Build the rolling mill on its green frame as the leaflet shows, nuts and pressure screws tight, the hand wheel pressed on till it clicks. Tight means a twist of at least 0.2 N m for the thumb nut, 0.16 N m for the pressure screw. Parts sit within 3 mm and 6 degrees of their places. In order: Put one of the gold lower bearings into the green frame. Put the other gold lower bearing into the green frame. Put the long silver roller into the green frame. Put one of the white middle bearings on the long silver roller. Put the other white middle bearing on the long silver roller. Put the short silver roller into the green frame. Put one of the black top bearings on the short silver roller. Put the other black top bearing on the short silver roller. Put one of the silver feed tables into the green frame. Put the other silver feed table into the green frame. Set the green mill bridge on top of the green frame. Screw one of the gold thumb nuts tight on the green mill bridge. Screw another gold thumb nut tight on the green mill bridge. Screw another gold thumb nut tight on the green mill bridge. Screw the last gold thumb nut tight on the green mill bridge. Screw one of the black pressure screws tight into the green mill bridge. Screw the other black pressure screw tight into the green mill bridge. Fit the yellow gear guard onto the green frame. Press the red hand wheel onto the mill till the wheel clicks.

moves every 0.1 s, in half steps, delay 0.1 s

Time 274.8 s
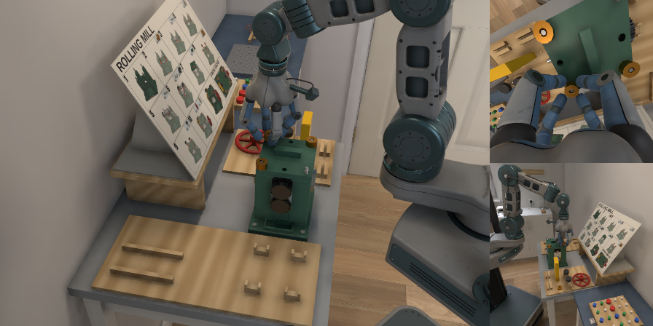C539 R515669484500600500405500470030t500475657i524500657m500525658r475500658e573575451

R500500500501378498500e505500513
R500500500500378500500
R500498500498378499500
R502498501500378500500
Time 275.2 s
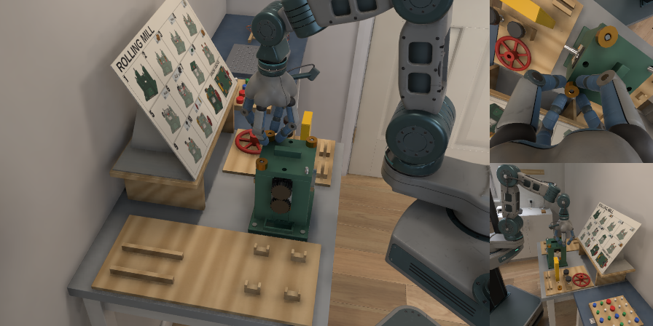C539 R515669484500600500465500407030t500475657i524500657m500525658r475500658e574575455

R500500500500378500500
R501500498500378500500t500504500i495500500m500494500r505500500
R500500500500380500500
R502500501499388502500t500504500i495500500m500494500r505500500
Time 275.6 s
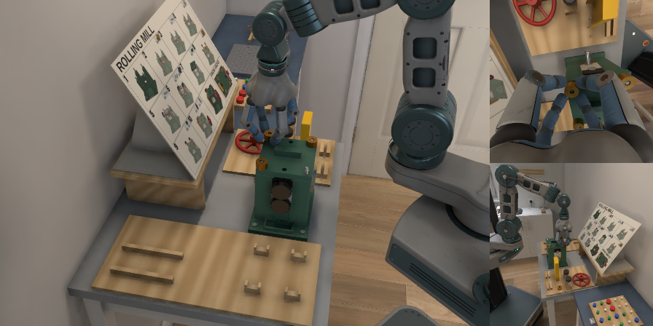C539 R515669484500600500551500414026t500477657i522500658m500522658r477500658e576575459

R501500503499428502500t500504500i499500500m500499499r501500500
R499500502500472500500t500501499i496500498m500495497r504500498
Rt500504497i492500496m500490495r509500495
Rt500502499i495500498m500492497r507500497
